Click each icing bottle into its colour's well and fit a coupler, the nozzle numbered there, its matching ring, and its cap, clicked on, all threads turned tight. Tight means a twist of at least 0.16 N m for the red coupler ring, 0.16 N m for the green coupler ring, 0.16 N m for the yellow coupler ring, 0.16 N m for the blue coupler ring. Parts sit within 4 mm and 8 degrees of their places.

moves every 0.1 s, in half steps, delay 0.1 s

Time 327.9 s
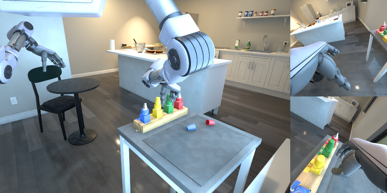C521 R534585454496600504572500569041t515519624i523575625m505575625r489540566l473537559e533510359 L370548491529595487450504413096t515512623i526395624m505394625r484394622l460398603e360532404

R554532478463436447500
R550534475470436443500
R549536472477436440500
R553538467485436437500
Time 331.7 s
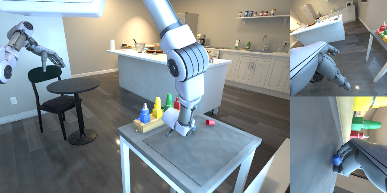C521 R562616441580558514482500598025t515527624i522568625m505567625r489540564l473537558e531518368 L370548491529595487450503413096t515512623i526395624m505394625r484394622l460398603e360532404

R491442504503514497500t500511498i500494499r500500497l500500498
R477420508504530489500t500512497m500492497l500500498
R462408513498546490500t501514496i500494498m500491497r500500497l500500498
R458404514488558492500t502516495i499493498r500501497l500500498
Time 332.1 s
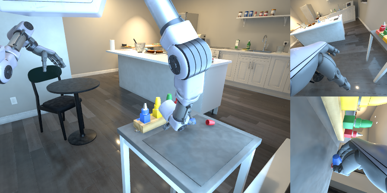C521 R559603442583555504496499600025t515527624i522567625m505566625r489540561l473537555e526516361 L370548491529595487450503413096t515512623i526395624m505394625r484394622l460398603e360532404

R459404516475562503500t502517495m500490496l500501498
R457410517462560519500r500501497l500501498
R455420516453550537500r500501498
R448430517448538554500
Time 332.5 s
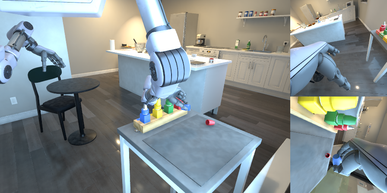C521 R550583443570558458537521591024t515527624i522567625m505566625r488542557l473538553e516524368 L370548491529595487451503413096t515512623i526395624m505394625r484394622l460398603e360532404

R446444516450522564500r500501499l500501499
R446458516456508568500
R447470513463498569500
R448478512471490572500
